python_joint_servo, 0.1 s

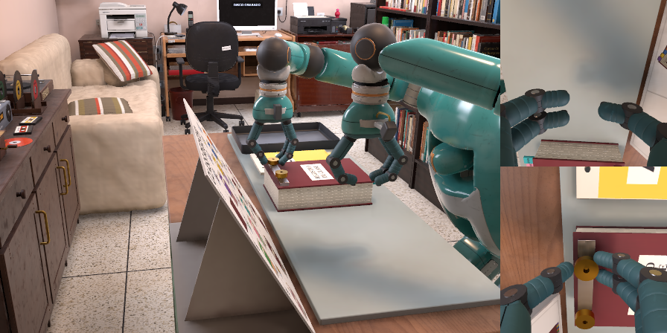R joints 125 47 -72 78 100 -100 -119, 572 -73 94, 0 0 -100, -100 3 0, 22, tips 0 -20 144, 12 19 145, -12 21 146. L joints 130 78 -76 97 -70 103 45, 509 248 147, -1 0 -100, 100 -9 -1, 27, tips 0 23 129, 12 -21 130, -12 -21 130. Torso joints 358. Base. Camera 932 1011 488, -26 -90 -34, -96 27 0
right.servo_j([2.188, 0.820, -1.254, 1.354, 1.748, -1.744, -2.069])
right.gripper.move(0.022)
right.move_thumb(0.000, -0.020, 0.144)
right.move_index(0.012, 0.019, 0.145)
right.move_middle(-0.012, 0.021, 0.146)
left.servo_j([2.261, 1.358, -1.321, 1.692, -1.217, 1.793, 0.791])
left.gripper.move(0.027)
left.move_thumb(0.000, 0.023, 0.129)
left.move_index(0.012, -0.021, 0.130)
left.move_middle(-0.012, -0.021, 0.130)
torso.move(0.358)
base.move(0.000, 0.000, 0.000)

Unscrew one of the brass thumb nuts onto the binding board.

right.servo_j([2.203, 0.826, -1.286, 1.353, 1.768, -1.726, -1.596])
right.move_thumb(0.000, -0.019, 0.144)
right.move_middle(-0.012, 0.020, 0.146)
left.servo_j([2.258, 1.358, -1.322, 1.693, -1.218, 1.791, 0.790])
left.gripper.move(0.028)
left.move_index(0.012, -0.022, 0.131)
left.move_middle(-0.012, -0.022, 0.131)
torso.move(0.359)
